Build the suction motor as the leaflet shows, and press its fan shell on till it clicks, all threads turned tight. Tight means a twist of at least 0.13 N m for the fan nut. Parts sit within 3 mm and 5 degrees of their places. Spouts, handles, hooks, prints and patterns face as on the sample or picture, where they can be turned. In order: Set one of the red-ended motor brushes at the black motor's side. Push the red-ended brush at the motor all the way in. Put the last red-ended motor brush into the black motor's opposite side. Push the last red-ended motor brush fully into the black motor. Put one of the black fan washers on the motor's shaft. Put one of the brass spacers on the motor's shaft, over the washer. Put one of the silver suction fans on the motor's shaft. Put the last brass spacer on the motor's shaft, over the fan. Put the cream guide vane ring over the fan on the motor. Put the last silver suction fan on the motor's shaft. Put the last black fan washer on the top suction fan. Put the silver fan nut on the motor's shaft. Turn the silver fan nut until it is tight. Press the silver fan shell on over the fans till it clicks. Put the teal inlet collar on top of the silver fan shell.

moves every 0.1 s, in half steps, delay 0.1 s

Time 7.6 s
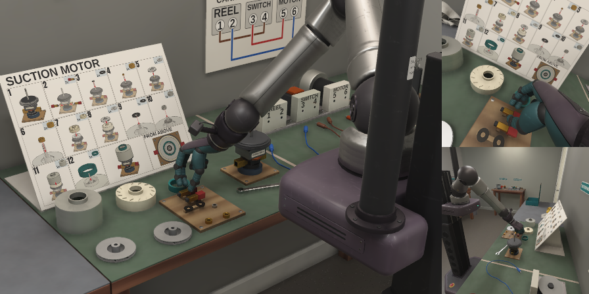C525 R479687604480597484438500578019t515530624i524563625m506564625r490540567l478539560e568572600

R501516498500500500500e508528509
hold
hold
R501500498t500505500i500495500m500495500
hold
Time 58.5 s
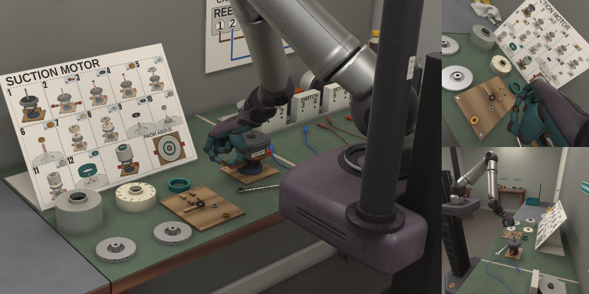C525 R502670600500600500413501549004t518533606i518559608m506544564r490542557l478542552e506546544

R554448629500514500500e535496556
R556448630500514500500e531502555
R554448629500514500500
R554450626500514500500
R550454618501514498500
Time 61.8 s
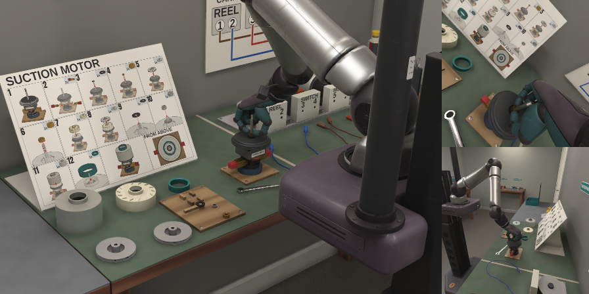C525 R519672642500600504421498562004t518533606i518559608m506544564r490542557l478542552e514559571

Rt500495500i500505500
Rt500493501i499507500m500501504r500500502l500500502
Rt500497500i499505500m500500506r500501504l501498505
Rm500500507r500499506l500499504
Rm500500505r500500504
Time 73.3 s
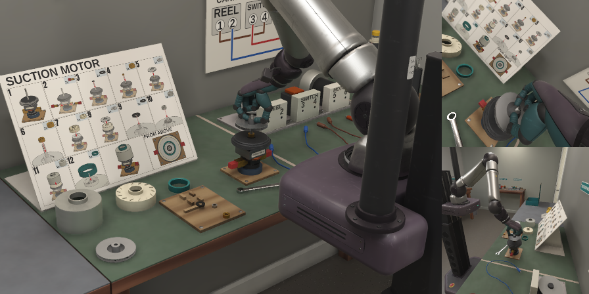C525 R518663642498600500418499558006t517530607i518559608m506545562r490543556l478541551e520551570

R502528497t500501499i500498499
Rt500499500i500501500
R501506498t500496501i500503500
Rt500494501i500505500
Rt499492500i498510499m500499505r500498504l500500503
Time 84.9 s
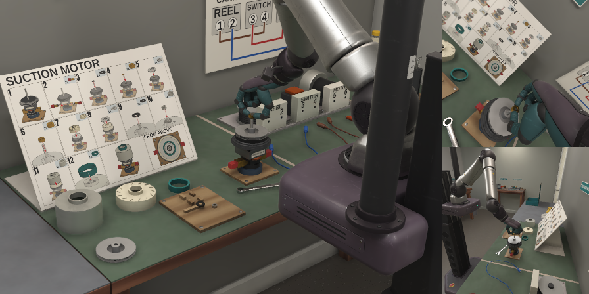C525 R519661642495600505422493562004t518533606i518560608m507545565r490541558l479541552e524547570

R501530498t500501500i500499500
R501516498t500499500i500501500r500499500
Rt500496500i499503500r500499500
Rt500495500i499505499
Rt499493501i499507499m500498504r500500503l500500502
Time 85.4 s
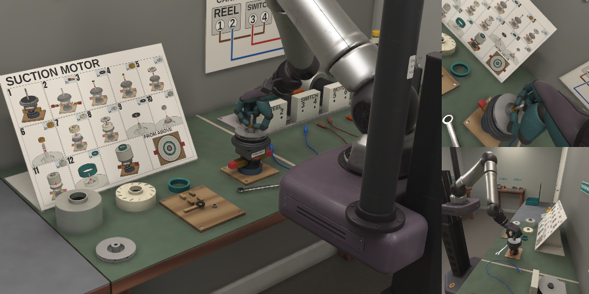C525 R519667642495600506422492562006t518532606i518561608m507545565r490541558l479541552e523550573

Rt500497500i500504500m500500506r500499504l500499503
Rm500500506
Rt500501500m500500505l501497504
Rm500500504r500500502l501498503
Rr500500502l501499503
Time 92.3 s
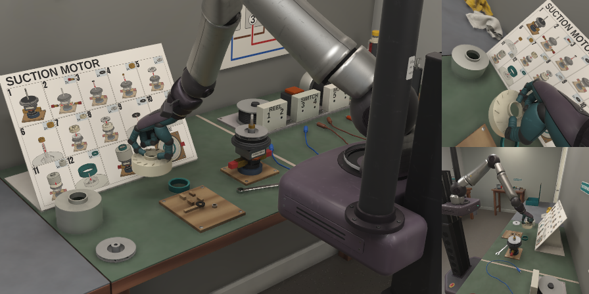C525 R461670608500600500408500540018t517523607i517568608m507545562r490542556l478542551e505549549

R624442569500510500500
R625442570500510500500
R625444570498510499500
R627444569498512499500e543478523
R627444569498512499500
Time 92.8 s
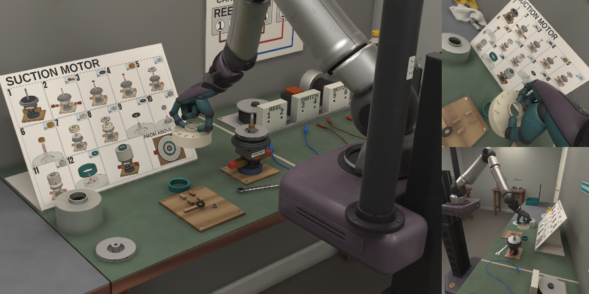C525 R484658622500600500412500547018t517523607i517568608m507545562r490542556l478542551e516541554

R627442569500512500500
R624442569500512500500
R622448568500512500500
R612458562500512500500
R584492545500514500500
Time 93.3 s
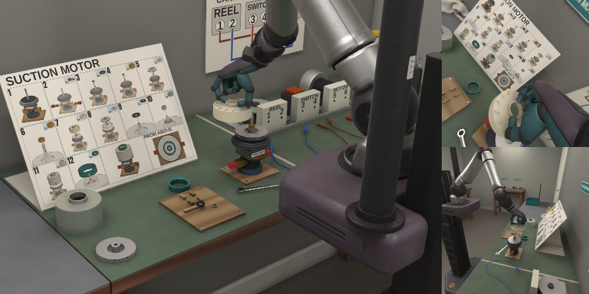C525 R508647636500600500416500554018t517523607i517568608m507545562r490542556l478542551e525538559

R550530527500514500500
R523558510500512500500
R508570503t499506497r500501500
R503568500
R503560500
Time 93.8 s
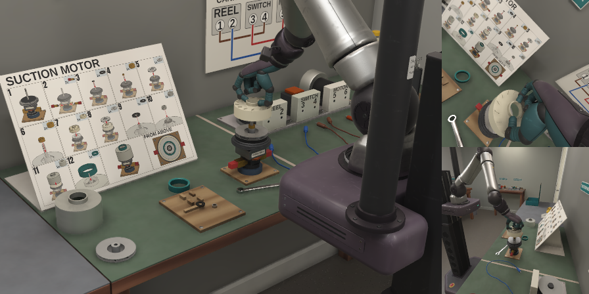C525 R519652642500600499421500561018t517523607i517568608m507545562r490542556l478542551e527541565

R503542500
hold
hold
hold
hold
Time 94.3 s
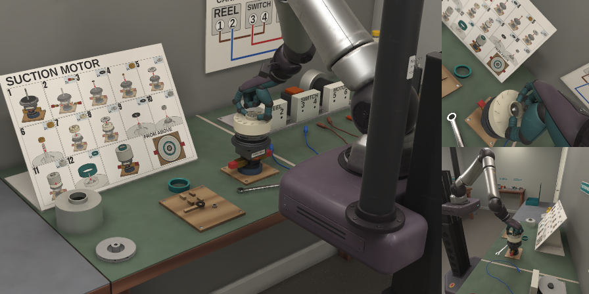C525 R519660642500600500421500561018t517524607i517568608m507545562r490543556l478542551e526545570

R501504498500500503500
R500508497501500506500
R501512496
R501514496
R501518498
R501522498
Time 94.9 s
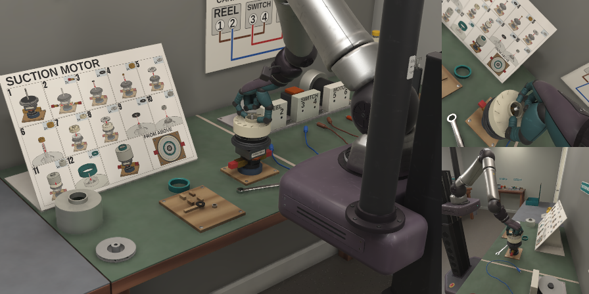C525 R519662642498600500421499561018t517524607i517568608m507545562r490543556l478542551e526546571

R501522498
R501520498
R501516498
R501512498
R501508498
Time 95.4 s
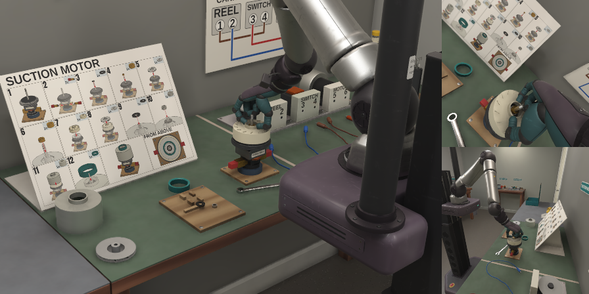C525 R519666642498600500421498561018t517524607i517568608m507545562r490543556l478542551e525549573

hold
hold
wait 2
Rt499505498i501493497
Rt500502499i501497499
Rt500499500i500501500
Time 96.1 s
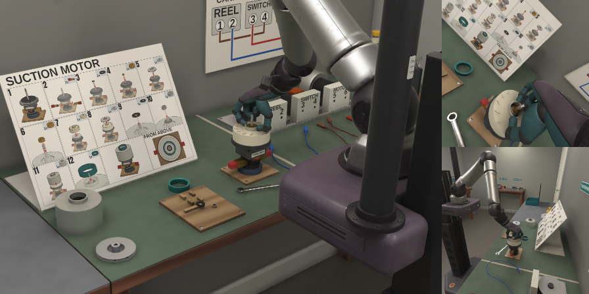C525 R519667642498600500421498561018t517524607i517568608m507545562r490543556l478542551e525550574

Rt500496500i500503500
Rt499494500i499505500
Rt498493501i499508500m500499505r500500503l500499504
Rt498494500i499508499m500499506r500499504l500499503
Rt499495500m500499511r500498507l501498506
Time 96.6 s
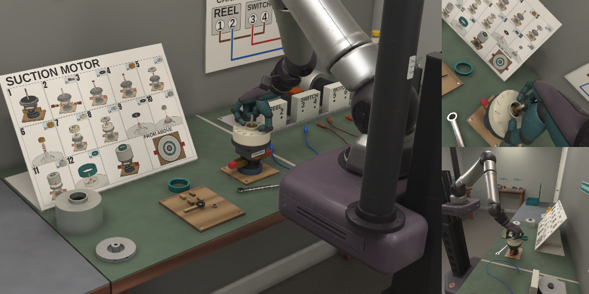C525 R519667642498600500421498561027t515518607i516575608m507544565r490542558l478541553e525550574

Ri500501500r500499504l500499503
Rt501497500i500498501m499501508r500501503l500500503
Rm499500505r500500502l500500502
Rm500500501r500500502
Rm500500498
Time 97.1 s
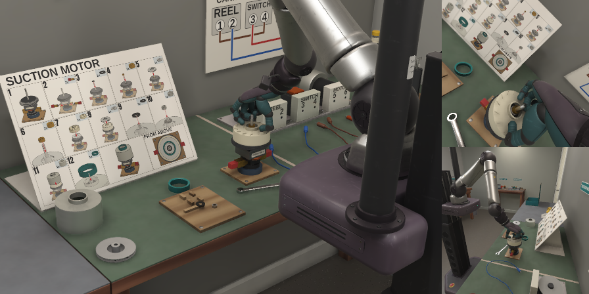C525 R519667642498600500421498561030t515516607i516577608m506544576r490542563l478540557e525549573

Rt502499499r500499501l501500501
Rr500499501
hold
Rr500500501
R501498498t501499499
R501480498
R499456494t501504500i501495500
R486438479500496500500t500505500
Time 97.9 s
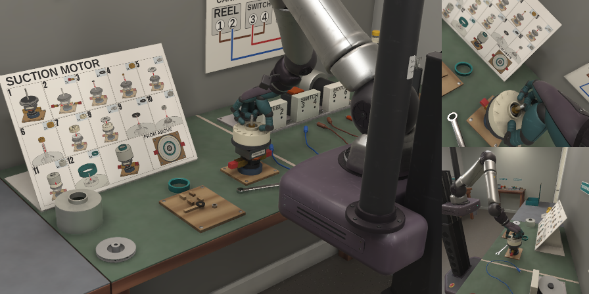C525 R519666642498600500421498561029t517516607i516576608m506544575r490540566l479540559e525549573

R469436458500492500500i501495500
R446464430500486500500t500504500i500495500
R427494408500482500500
R416518393500478500500e471484449
R411530387500476500500t500502500
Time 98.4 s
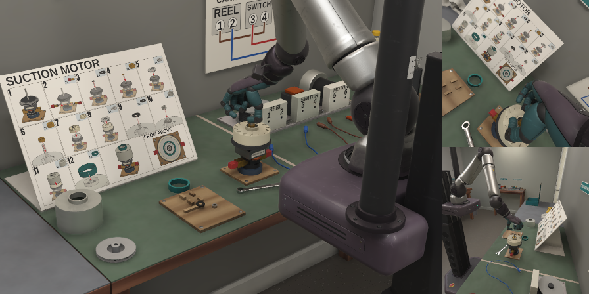C525 R510659631498600500417498555019t517522607i517568608m506544574r490540566l479540559e525541564

R410532384500476500500t500503500
R410534384498476499500t500499499i500499499
R412534385500478497500t500501499i500497499m500500499r500500499
R412534385501478498500t501501500i500500499m500499500r500499500
R410534384500478500500t500502500i500498500r500500499e457508451
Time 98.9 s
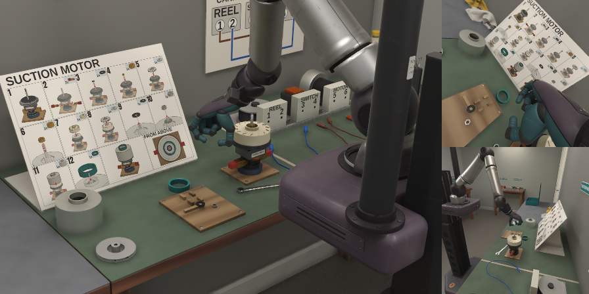C525 R492665609499600500409499541016t517524606i517567607m506544574r490540566l479540559e519540555

R413534384500476500500i500501500m500500501r500500501e455512450
R410534384500476500500t500501500e454516449
R412532385500476500500e455518447
R410532384500478500500
R412532385500478500500
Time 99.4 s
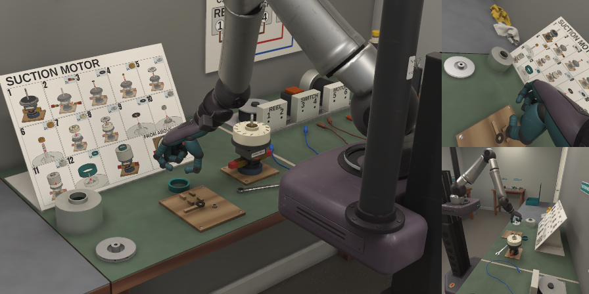C525 R474672586499600500404499526014t517526606i517568607m506543575r490540566l479540559e511542545

R412534385500478500500
R412534385500478500500e458528444
R411532387500476500500e459532442
R412534385500476500500
R416540393500476500500
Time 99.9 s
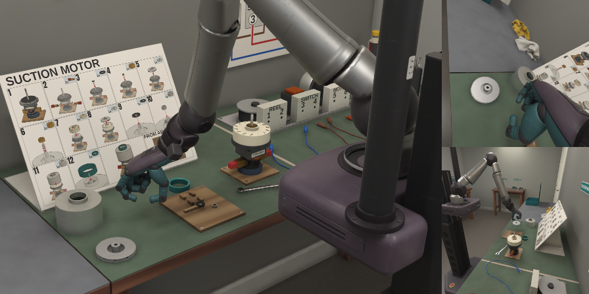C525 R458678566500600500401500513014t517526606i517568607m506543575r490540566l479540559e502546534

R427548405500478500500
R451554433500480500500
R474556462499484502500
R491542485
R498522496500494503500
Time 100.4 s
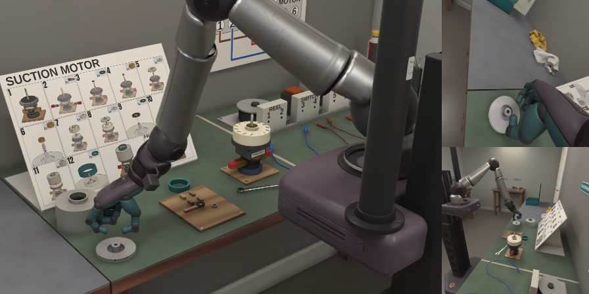C525 R444689549501600500400501497014t517526606i517568607m506543575r490540566l479540559e495555527

hold
R503500500
R503500500500500500500
hold
R503498500
R503500500
R504512501
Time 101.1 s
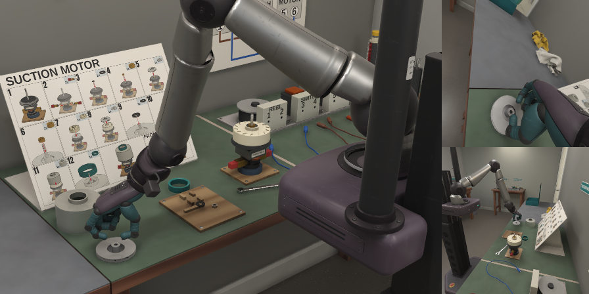C525 R444691549500600500400500496014t517526606i517568607m506543575r490540566l479540559e493558527

R506526502
R506532502e481532492
R504530501
R503520500
hold
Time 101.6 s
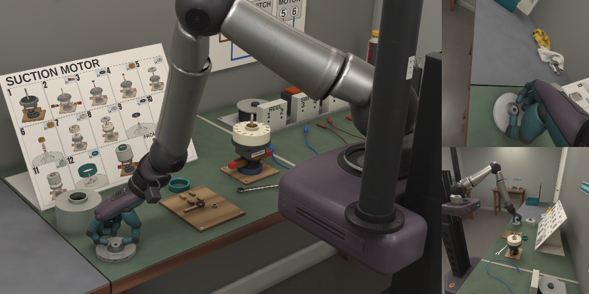C525 R444695549500600500400500496014t517526606i517568607m506543575r490540566l479540559e491562527

R503502500500500500500
R503500500t500505500i500495500
hold
hold
Ri500495501
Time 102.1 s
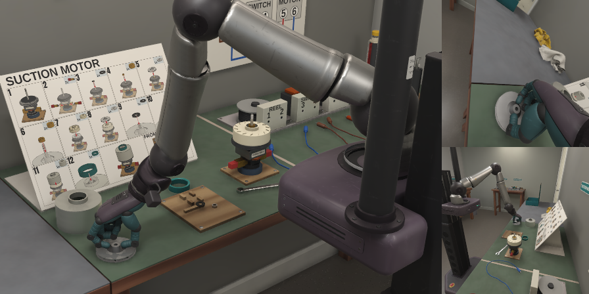C525 R444697549500600500400500496009t517530606i518565607m506543575r490540566l479540559e490563527

Rt500497500
Ri500495500
Rt500500499i500499499
Rt501504499i501499499m500500499r500500499
Rt501507498i501497498m500500497r500500497l500500497
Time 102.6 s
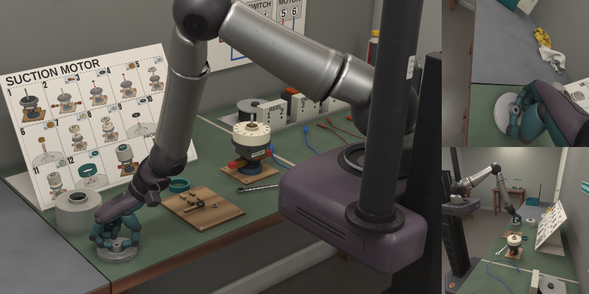C525 R444697549500600500400500496009t517528606i518560608m506543575r490540566l479540559e490563527

Rt501504499
Rt500502499i500497499m500500497r500500497
Rm500500497r500500497l501501498
Rm500500497r500500497l501501498
Rm500500497l500501498
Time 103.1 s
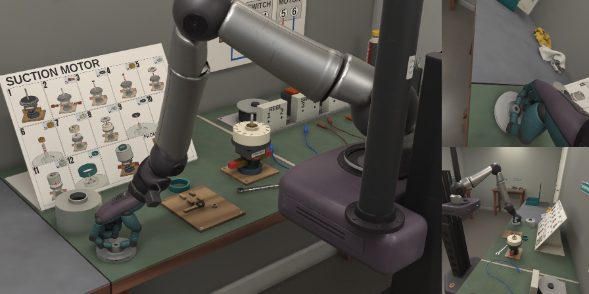C525 R444697549500600500400500496006t518531606i518560607m506544570r490540562l479540556e490563527

hold
Rr500501499
hold
R503496500
R506478502
R511460511500502500500
R532446537500506500500
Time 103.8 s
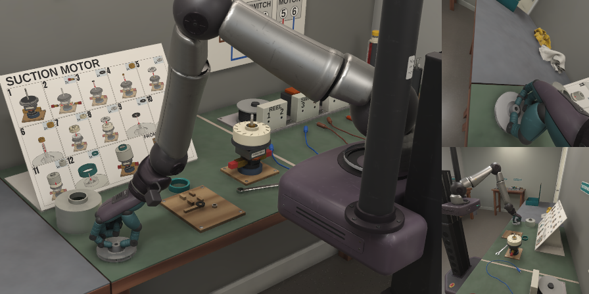C525 R444696549500600500400500496006t518531606i518561607m506543568r490541560l478541554e490563527

R555444566500512500500
R575446589500516500500e538452542
R586446601500518500500e541454548
R588448605500518500500e545456550
R590448606500518500500e547458554
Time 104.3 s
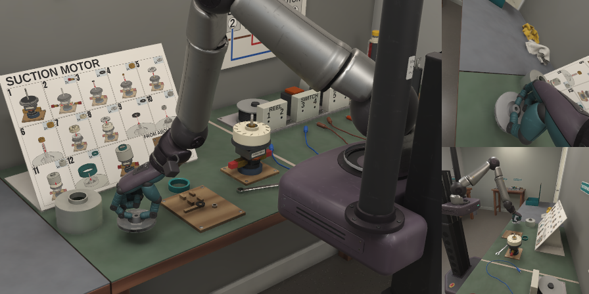C525 R454686561500600500400500503006t518531606i518561608m506543568r490541560l478541554e497554533

R590448606500518500500e548460553
R590448606500518500500e548462553
R591448607500518500500e550466549
R591448607500518500500
R590448609500518500500
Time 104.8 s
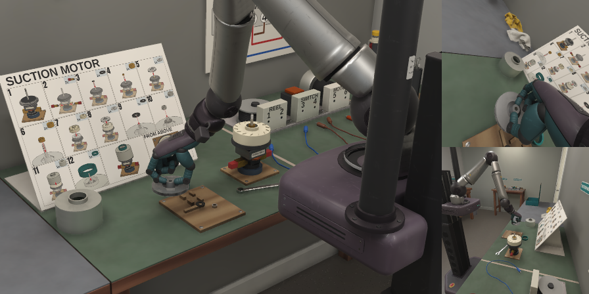C525 R473675584500600500401500516006t518531606i518561608m506543568r490541560l478541554e506546543

R589448607500518500500
R589448607500518500500
R590448606500518500500
R590448606501518498500e537488534
R590448606501518498500e533492533
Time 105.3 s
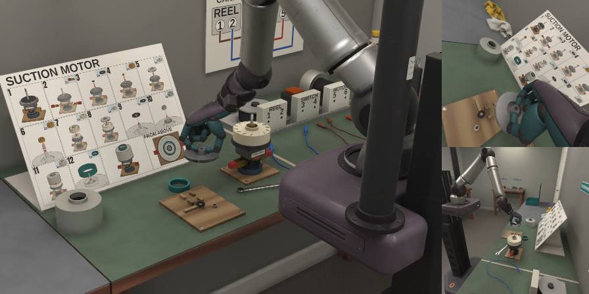C525 R490665606500600500404500528006t518531606i518561608m506543568r490541560l478541554e516540552

R590448606501518498500e530496533
R590450606500518500500e530500536
R590448606500518500500
R590450606500518500500
R587454603500520500500
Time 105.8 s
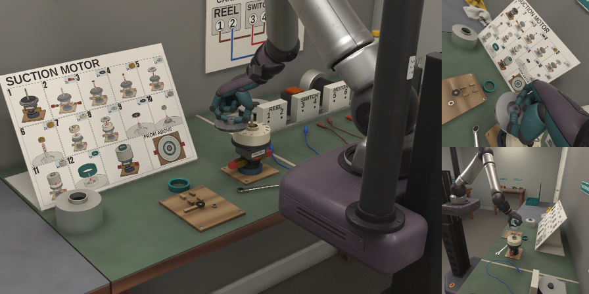C525 R505656625500600500408500539006t518531606i518561608m506543568r490541560l478541554e523539559

R580464593500520500500
R558492568500520500500
R535516540500516500500t499501499
R516524515500512500500
hold
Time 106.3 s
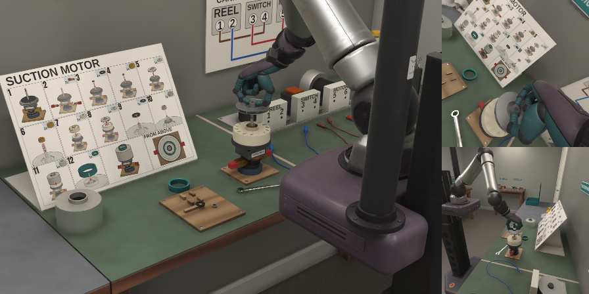C525 R519652642500600499414500551006t517531606i518561608m506543568r490541560l478541554e527542567

R503506500
hold
hold
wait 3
R500506497502500504500
R497512498502500507500
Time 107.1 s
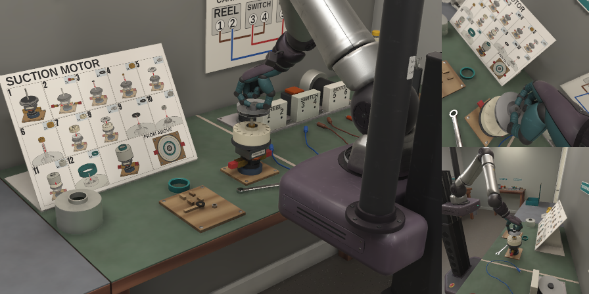C525 R519654642500600500415500553006t517531606i518561608m506543568r490541560l478541554e526543568

R497516498
R498516499
hold
R501506498
hold
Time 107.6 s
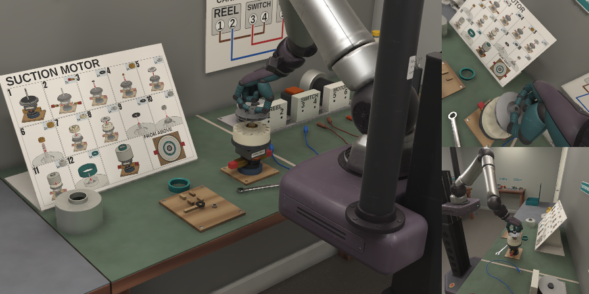C525 R519656642497600501415498553006t517531606i518561608m506543568r490541560l478541554e527545570

hold
hold
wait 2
R501512498
R503526500
R503534500
